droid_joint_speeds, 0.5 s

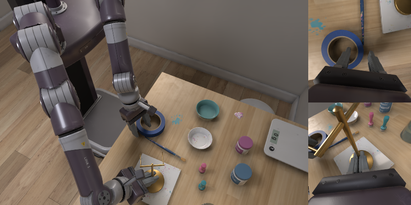R joints 38 78 30 17 -127 -75 -124, 566 -367 802, 37 69 -62, 88 -47 0, 7. L joints -50 50 51 32 -16 33 -136, 438 -214 785, 28 -10 -96, -33 -95 0, 53. Torso joints 697. Camera 698 -604 1610, -27 51 -82, 89 46 0

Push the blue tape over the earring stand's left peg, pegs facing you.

[0.00, 0.00, 0.00, 0.00, 0.00, 0.00, 0.00, 1.00, 0.00, 0.00, 0.00, 0.00, 0.00, -0.01, 0.00, 1.00, 0.000]
